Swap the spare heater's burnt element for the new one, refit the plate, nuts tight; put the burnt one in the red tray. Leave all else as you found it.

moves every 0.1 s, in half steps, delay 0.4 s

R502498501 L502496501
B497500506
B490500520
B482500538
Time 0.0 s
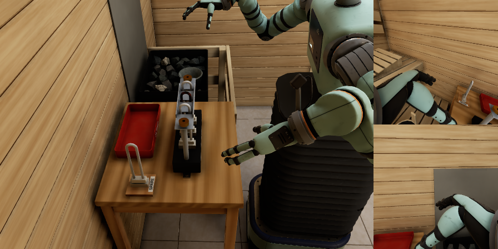C541 R507620531448560439415474546080t513490603i518589604m503590605e586655582 L527619370452565559572491568081t513510603i518411604m503411605e624633347

B476500551
B474500556
B476500553
B481501541
B489501524
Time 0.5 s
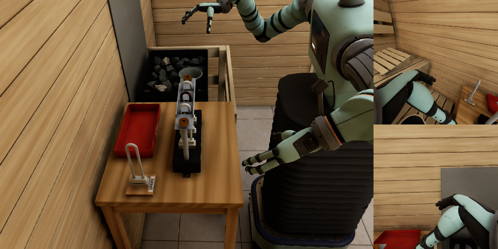C541 R507620520454560435412474539080t513490603i518589604m503590605e583655579 L540619363448565555566491574081t513510603i518411604m503411605e636633346

hold
hold
hold
hold
hold
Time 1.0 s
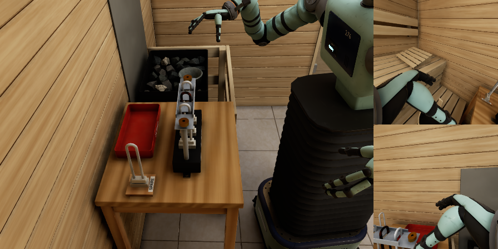C541 R513619501463560429407474526080t513490603i518589604m503590605e577655569 L569618350439565546555492583081t513510603i518411604m503411605e667633349

hold
hold
L500498503
hold
R503496503
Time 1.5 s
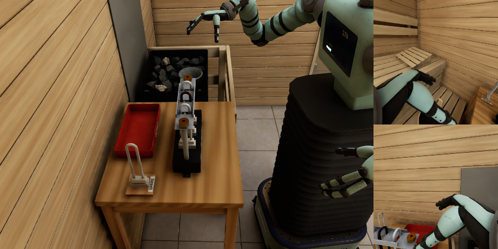C541 R512620502463560429407474526080t513490603i518589604m503590605e577655569 L568619350440565546555491583081t513510603i518411604m503411605e667633349

R503502503e499500507 L502502501e511488499
R502518501e497504519 L502516501e528472501
R499536502e492514528 L502532501e534472503
R499548502498500499500e491524529 L499544502498500499500e530484508
R499552502e492528528 L499550502e525494511
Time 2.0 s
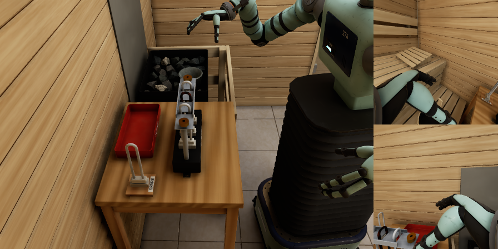C541 R512620502463560429407474526080t513490603i518589604m503590605e577655569 L568619350440565546555491583081t513510603i518411604m503411605e667633349

R502546501500500500500e492526525 L500548503e521500515
R504536501e489520525 L504538501502500501500e518500516
R507520501e482508527 L507522501e515496516
R506504502500500503500e482494524 L507504501500500503500e512486513
R503494503 Le509484508
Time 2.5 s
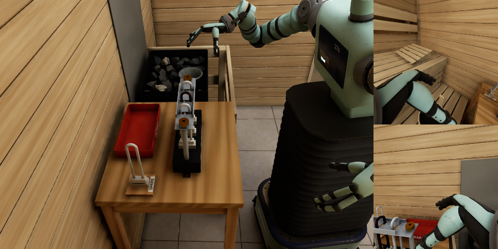C541 R511633502464560429407475526080t513490603i518589604m503590605e576660576 L567631350441566546555491583081t513510603i518411604m503411605e675628351

L503496503
hold
hold
E499500
R502500501 E484498
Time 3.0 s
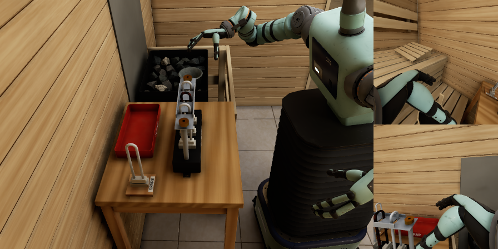C541 R511637502463560429407474526080t513490603i518589604m503590605e572662582 L568635350440565546555491583081t513510603i518411604m503411605e679626354

E455494
E421489
E394485
E384483
E392485
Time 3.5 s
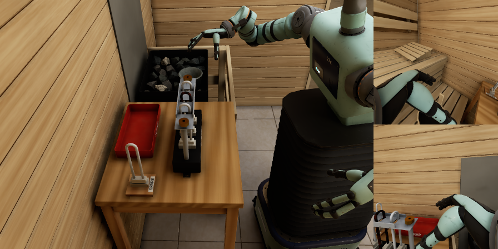C541 R512637502463560429407474526080t513490603i518589604m503590605e573662582 L568635351440565546555491583081t513510603i518411604m503411605e679626354

E419489
E453494
hold
hold
hold
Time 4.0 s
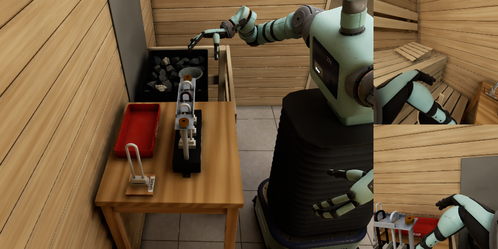C541 R512637502463560429407474526080t513490603i518589604m503590605e573662582 L568635351440565546555491583081t513510603i518411604m503411605e679626354

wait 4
Li499500500m500511500
Li497500500m500533492
Li496500500m501548473
Li496500500m502540461
Lm502520466
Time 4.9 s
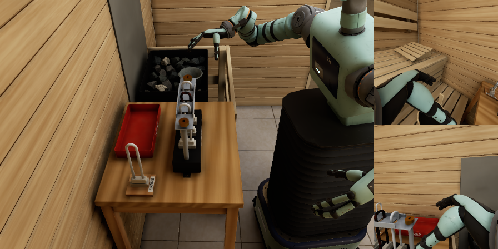C541 R512637502463560429407474526080t513490603i518589604m503590605e573662582 L568635351440565546555491583081t513510603i518411604m503411605e679626354

hold
Lm500501493
hold
hold
Ri499500500m500489500
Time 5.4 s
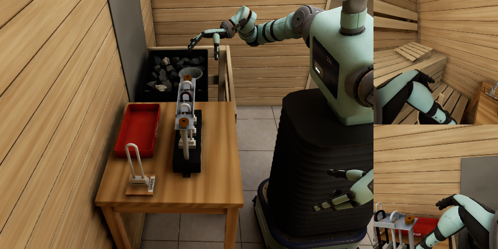C541 R512637502463560429407474526080t513490603i518589604m503590605e573662582 L568635351440565546555491583061t513510603i513412604m505463569e679626354

Ri497500500m500467492
Ri496500500m501452473
Ri496500500m502460461
Rm502480466
hold
Rm500499493
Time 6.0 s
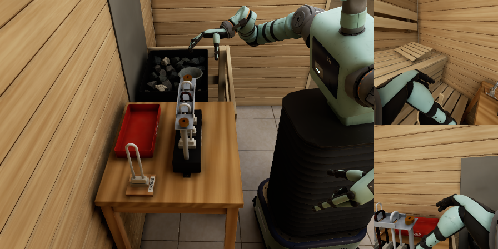C541 R512637502463560429407474526080t513490603i517589604m503576605e573662582 L568635351440565546555491583060t513511603i513412604m505464562e679626354

hold
Le492514496
Le484548492
Le474574490
Le462582489
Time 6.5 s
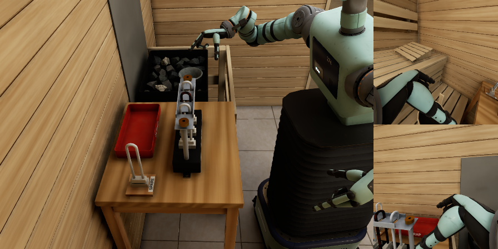C541 R512637502463560429407474526060t513489603i513588604m505537563e573662582 L568635351440565546555491583060t513511603i513412604m505464562e679626354

Le452582489
Le448574491
Le446572495
R500494500502498500500t500503501i500497501 L496496506498504500500t500497501i500503501e442560493
R496490494508498496500t500509501i500491501 L476490526490518500500t500491501i500509501e440528479
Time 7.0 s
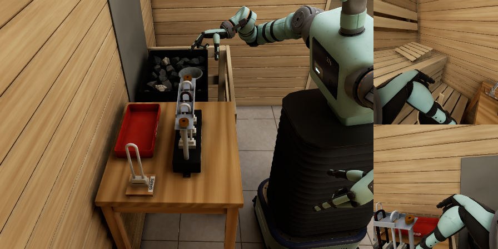C541 R512637502463560429407474526060t513489603i513588604m505537562e573662582 L568636351440565546555491583060t513511603i513412604m505464562e674640353

R492486486516498492500t500511501i500488501 L449486549480536500500t500489501i500512501e435496463
R486480478524496488500t500512500i500490500 L425480569470552501500t500488500i500510500e417474451
R484476476530494487500t500510500 L411478582466564503500t500490500e399460446
R484476476530494487500t500505500i500501499 L404480590464568503500t500495500i500499499e387448450
R484478476530494489500 L404482592462568503500e383434458
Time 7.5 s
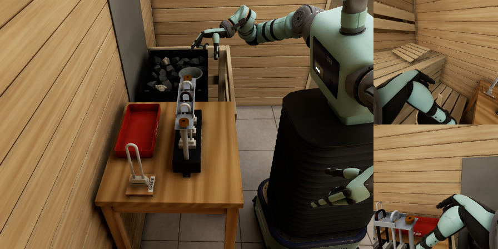C541 R511636501464562430407474525055t513493604i513584606m505537562e571659582 L565635353442566548560494580055t513507604i513416606m505464562e659657350

R484484476530494489500t500513500i500489500m500500499 L406484594464568505500t500487500i500511500m500500499e383422470
R484488476530494487500t500501500i500498500m501500500 L408488594466568505500t500499500i500502500m501500500e380414484
R484492476528494488500t500510499i500490499m500500499 L414494589466562505500t500490499i500510499m500500499e384416498
R486496478526494488500t500495500i500503500m500500501 L419498579470556505500t500505500i500497500m500500501e378450514
R488500478528494488500 L417500581470558505500e353494535
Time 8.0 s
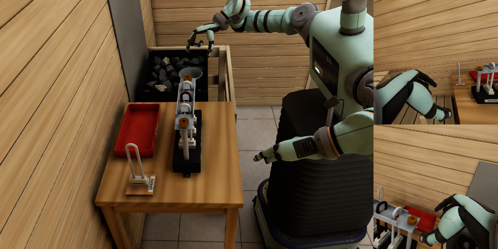C541 R507632495476582449403480514038t513505605i513575606m505537562e554640577 L542631375471582549594514533038t513495605i513425606m505464562e631644336

R486504474530494489500 L410504590466564505500e331516563
R482506472530494489500 L406508598464568503500e330516589
R484510474530494487500 L406512600464568503500
R488510480526494488500 L422512589468558505500
R492506484518496492500 L447510569476544506500
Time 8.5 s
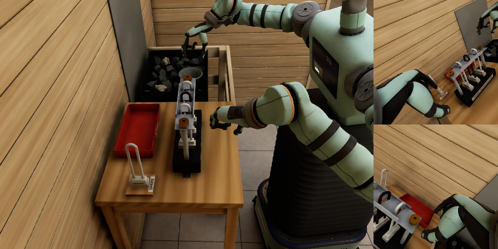C541 R503632489488596473401489504031t513510605i513570606m505537562e543626565 L518631397493595531594516470031t513490605i513430606m505464562e596627338

R500500490510498498500 L471504541488526504500
L492500516496510502500
R504498498
L502498500
hold
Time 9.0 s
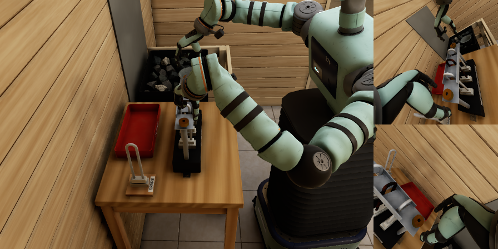C541 R498635483500600498400500498034t513507605i513571606m505537563e536618552 L496635419501600502563501422034t513493605i513429606m505464563e560627362

hold
R502496502
R504494502 L504494500
hold
hold
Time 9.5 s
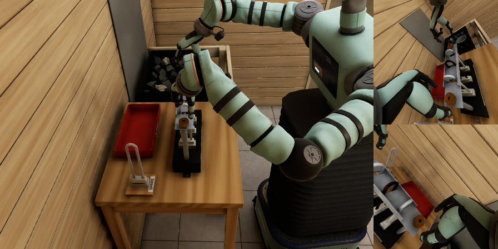C541 R498635482500600500400500498034t513507605i513571606m505537563e536618551 L495635421500600500559500419034t513493605i513429606m505464563e558627365

R502498500500500498500 L502498502
hold
R502504498t500503500i500498500 L502504502t500497500i500502500
R500522494t500504500i500497500 L502522504500498500500t500496500i500503500
R496540490500498502500 L500538506
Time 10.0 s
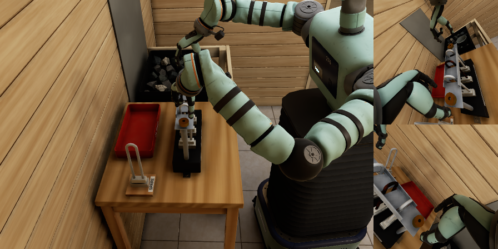C541 R498635482500600500400500498034t513507605i513571606m505537563e536618552 L495635421500600500559500419034t513493605i513429606m505464563e559627365

R496544490t500504500i500496500 L498544506t500496500i500503500
R498538492t500504500i500496500 L500540506t500496500i500504500
R500526496t500504500i500495500e498534492 L502528504i500505500
R502514500t500504500i500495500e500526494 L504514502t500496500i500505500
R502506500t500504500i500494500e500512498 Lt500496500i500506500
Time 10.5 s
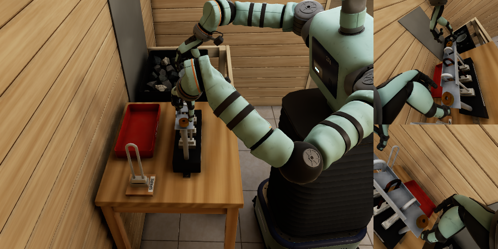C541 R497640481500600500400500497030t513510605i513569606m505537563e536621551 L494640422500600500560500420030t513490605i513431606m505464563e559630365

R504498500t500504500i500493500e500504498 Lt500495500i500507500
Rt500505500i500493500 L502498500t500496500i500507500
Rt500505500i500493500 Lt500495500i500507500
Rt500505499i500497499 Lt500495499i500502499
Rt500507498i501491497m500500499 Lt500494499i501508498m500500499
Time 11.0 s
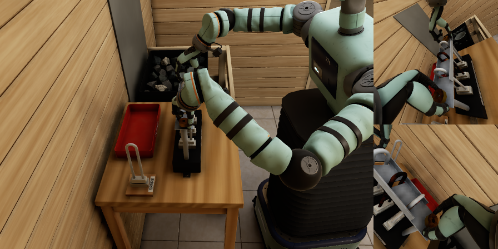C541 R497648480500600500400500497021t513515605i513562606m505537563e536628550 L494647422500600500560500420022t513485605i513437606m505464563e560634365

Rt501516495i503483494m500500497 Lt501485496i502517495m500500497
R502496500500488500500t502524492i504475490 L502496502500488502500t502477493i504525491
R502496500500456500500t502525492m500500497 L502496500500456500500t502476492i504525490m500500497
R504496500500430500500m500500497 L504496500500428500500t502480494i500520492m500500497e506490488
R504496502500418500500t502523493i504478492 L504496500500418500500t505481495i497518493
R502496500500416500500t500517495i503483494m500500497 L500496498500416500500t504479493i503521492m500500497
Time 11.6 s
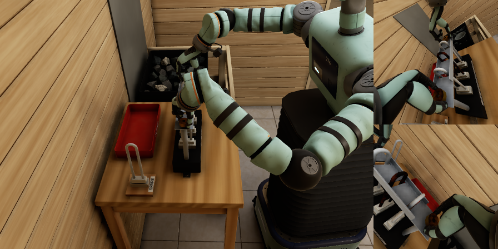C541 R497648480500600500400500497015t513519604i513556605m505537562e536628550 L494648422500600500560500420014t513480605i513443606m505463562e560635365

R502496500500416500500t499519494i503480493e510540494 L502496498500416500500t503477492i504523491
R504496500500426500500t500522493i503478492m500500497 L502496498500426502500t502476492m500500497
R502498500500458500500t500523492i504477491 L502496500500458502500i503524490
R502498500t500523493m500500498 Lm500500498
R504496498500498500500t501522493i497479491m500501498 Lt504477492i501522491m500499498
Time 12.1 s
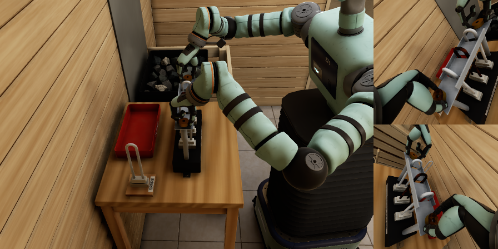C541 R497648480500600500420501440013t515520604i514555605m505537557e539639554 L494648422501600500595499469013t514480605i513445605m505463557e561630362

Rt506522492i490482491 L502496498500500500500t502484495i502515495
Rt510521493 Lt501489497i500510497
R494496504500506502500t505516496i502485495 L500496504500504500500t500493499i499508498
R490496506500518500500t495504499i505495499 L496496508500512500500t499499500i502503500
R486496504502528500500t491500500i506499501m500500501 L492496512500520500500t499500500i502500500m500500501
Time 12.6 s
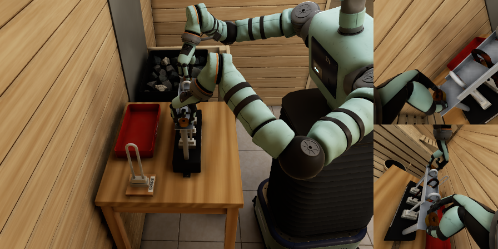C541 R497648480501600500446500416010t508522604i524551605m505537554e540642553 L494648422500600500600500503013t514480604i513445605m505463554e559625364

R476496502502532502500t491500499i504501500 L482498518500522500500t500500499i501498500
R466496497500534502500t493501499i502502500 L470498519500520500500t501499499i501497500
R462498489500534500500t496503499i502503500 L460496515500512500500t501497499i501496500
R466496481500534500500t501500499i499509500m500499503 L460496503t498498499i500493500m500501502
R482496478500532502500t505498500i497510500m500500505 L472498486t496499500i499491500m500501504
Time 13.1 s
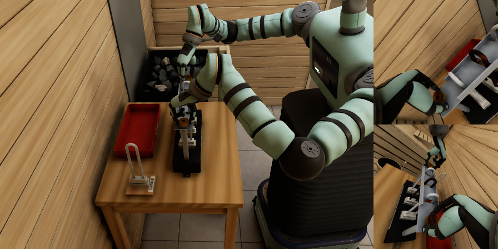C541 R496648479501600500437501422016t515517605i518553605m505538553e540641553 L493647423500600500600500495017t513483605i515446606m505462553e558626365

R498494478500532502500t506496500i496509500m500500505e490494476 L488496476t494501500i498493500m500500505
R510494480500534502500t507498501i496505500m500500505e492494478 L502496472t493501500i498496500m500500505
R520494482500530502500t510497501i496502500m500499504 L512496472t492503500m500500504
R530494489t511493502 L520496474t492505500m500500503e512512486
R534496497502506500500t510489502i497501500 L528498482t493509500m500500502
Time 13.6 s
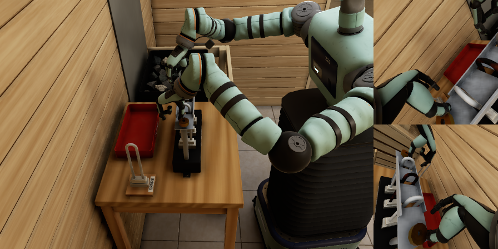C541 R487648477501600500416501445023t507513604i519561605m505537556e537637548 L484647426500600500599500486024t517487604i515438606m505463556e555627370

R530498509t506486501 L532498497t497511501
R522498520t501488500 L528496509t500510501
R510498526t496498500 L520496518t502506500
R500498526t494503500 L512498524t503503500
R492498522 L502498524t505500500
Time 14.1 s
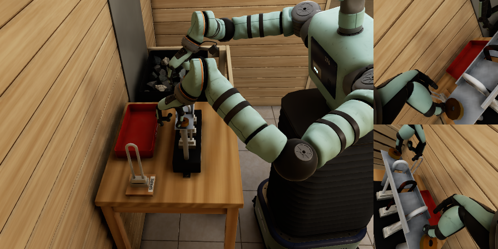C541 R491647473501600500407501462021t518517604i514566605m505536562e536635546 L486647420500600500599500486022t508483604i513434606m505463562e558628366

R484496518t495506500 L496496524t505497501
R478496512t494508499 L488496522t507494501
R474498506t494511499 L480498516t506492501
R476498494t497514499 L476498506t505489500
R482498482t501513499 L476498494t501488500
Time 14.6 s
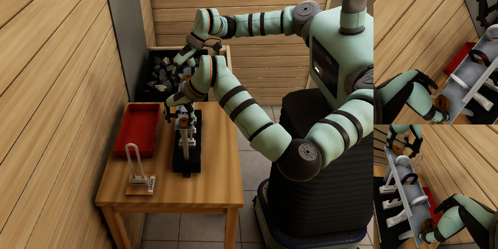C541 R493647479501600500407501463033t517506605i512567605m505536562e538636551 L490647424500600500599500486035t507496604i513434606m505463562e558628366

R492496474t503510500 L482498480t499489499
R505494470t505507500 L490496474t497493499
R514494472t505502501 L503496470t495496499
R522494478t506498501 L510498472t494500500
R528496486t507494501 L518498478t493504501
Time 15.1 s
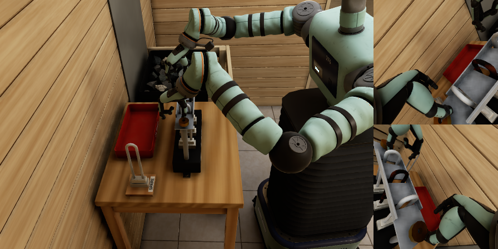C541 R487647479501600500407501463026t507513604i512567605m505536562e537636548 L485647427500600500599500486029t517490605i513434606m505463562e555628371

R530498497t506490501 L524498484t493508501
R528498506t504487502e504512508 L528498494t495512501
R522496516t501486501 L530498507t498514501
R512496526t498487501 L524496518t500513501
R503496530t496489500 L516496526t503510501
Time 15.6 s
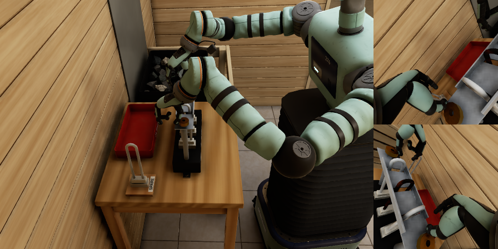C541 R490647474501600500407501463014t512524603i512567605m505536562e536634545 L484647421500600500599500486016t515477603i513434606m505463562e557628367

R493498528t493492500 L505496530t506506501
R484498524t492497500 L495498530t508502501
R478498516t491501500 L488498524t509498501
R476498504t492506500 L480498516t507494500
R478498492t495509500 L478498504t505491500
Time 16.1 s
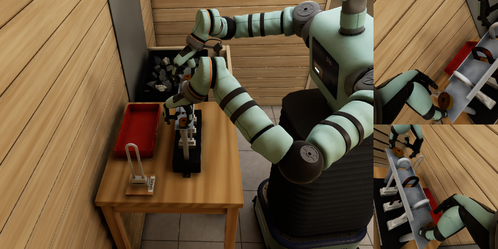C541 R494647477500600500407500463030t520509605i512567605m505536562e537636550 L490647422500600500599500486031t506492604i513434606m505463562e558628365

R484498484t498511500 L478498492t501490500
R494496476t502511500 L484496484t498491500
R502496472t505510500 L490496476t496491500
R512496472t508508500 L499496470t494494500
R522496474t510505501 L509498470t492497500
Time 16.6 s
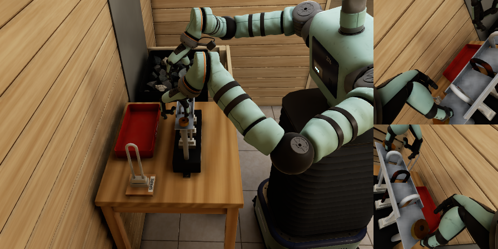C541 R488647480501600500407501463036t508503604i512567605m505536562e537636549 L486647427500600500599500486034t517495604i513434606m505463562e555627370

R528496480t511499501 L518498474t491501500
R532498493t511493502 L526498482t492506500
R530498507t508489502 L530498495t494510500
R524498518t504487502 L530498507t498512501
R514496526t500487501 L524496520t501512501
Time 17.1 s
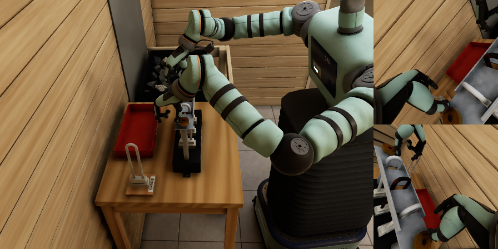C541 R488647475501600500407501463017t506522603i512567605m505536562e536635545 L483646423500600500599500486019t518480604i513434606m505463562e556627368

R503498528t497489500 L516496526t503510501
R491498528t495493500 L505498530t506506500
R484498522t493497500 L497498528t508502500
R478498514t492502500e500512494 L488498524t509497501
R476498506t491506500 L480498516t508494501
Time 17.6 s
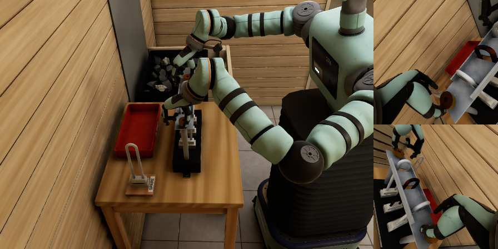C541 R494647476500600500407500463026t521513605i512567605m505536562e537635549 L489646421500600500599500486026t505487604i513434606m505463562e559627365

R478498494t493510500 L476498506t505491500
R482498482t497513500 L478498494t502489500
R492496474t501513500 L482498484t499488500
R503496470t504512500 L490496476t497490500
R512496472t507509500 L500496470t494493500
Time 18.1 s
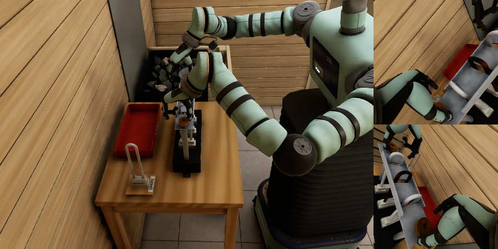C541 R490647480501600500407501463038t513501604i512567605m505536562e537636550 L488646427500600500599500485037t514498604i513434606m505463562e556627369

R522496474t509505500 L509496470t493497500
R530496483t510499501 L518498474t491501500
R532498495t510493502 L526498482t492506500
R530498507t508488502 L530498495t494510501
R524498518t504486502 L530498509t497513501
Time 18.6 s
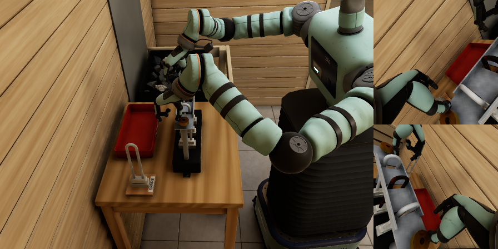C541 R487647476501600500407501463021t505518603i512567605m505536562e536635545 L483646424500600500599500486021t520482604i513434606m505463562e555627369

R514498526t500487501 L524496520t500512501
R503498528t497489501 L516496526t503510500
R491498528t494493500 L505498530t507507500
R484498522t493497500 L497498528t509502501
R478498514t491501500 L488496524t510498501
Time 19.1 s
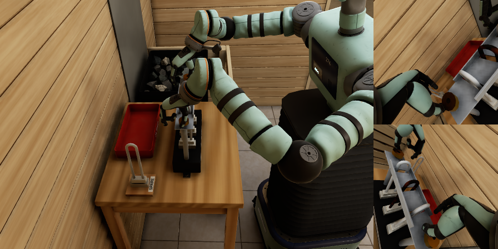C541 R493646475500600501407501463021t520518604i512567605m505536562e536635547 L488646420500600500599500486021t507483604i513434606m505463562e559627364

R476498504t491506500 L480498516t508494501
R478498494t493510500 L478500506t505491500
R482498484t497512500 L478498494t501489500
R492496474t501513500 L484496484t499491500
R505494470t504511500e494506474 L490496476t496492500
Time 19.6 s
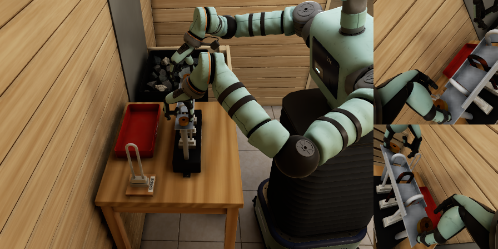C541 R491646480501600500407501463038t516501604i512567605m505536562e538636551 L489646426500600500599500486037t511498604i513434606m505463562e556627368

R514496472t507508500 L501496470t494494500
R522496474t509504501 L511498470t492498500
R528496482t510498501 L518498476t491502500e510512486
R530498493t510493502 L526498484t494506500
R530498507t508488502 L530498497t497509501
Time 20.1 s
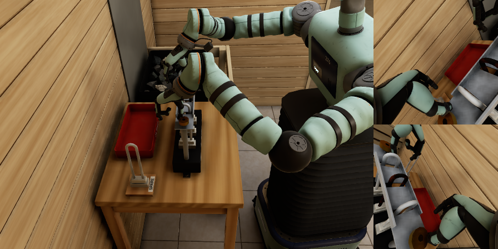C541 R487646477501600500407501463025t504514603i512567605m505536562e536635546 L483646425500600500599500486025t520486604i513434606m505463562e555627370

R524498518t504487502 L528496509t499509501
R512498526t501490501 L522496520t501507501
R502498526t498493500 L514496522t504504500
R500498514t496496500 Lt505501500
Rt495500500 L502498506t505498500
